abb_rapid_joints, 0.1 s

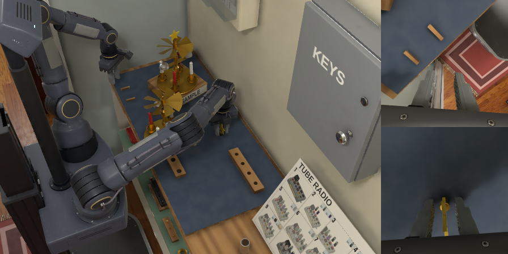R joints -8 74 32 50 -51 75 -49, 612 8 35, 0 0 -100, 100 0 0, 28. L joints 18 -1 -10 121 -23 52 -65, 295 381 137, -1 0 -100, -76 -65 0, 27. Torso joints 498. Base. Camera 34 -1103 1386, 26 64 -73, 92 -40 -3
T_ROB_R: MoveAbsJ [-8.0,73.9,31.5,50.3,-51.3,75.3,-48.8], vmax, fine, tool0;
T_ROB_R: g_MoveTo 28.2;
T_ROB_L: MoveAbsJ [17.9,-0.6,-10.0,121.1,-22.8,52.3,-64.6], vmax, fine, tool0;
T_ROB_L: g_MoveTo 26.8;
Set_torso [497.6];
Set_base [0.0,0.0,0.0];

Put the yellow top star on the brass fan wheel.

T_ROB_R: MoveAbsJ [-7.9,74.2,31.4,50.4,-51.4,74.9,-48.7], vmax, fine, tool0;
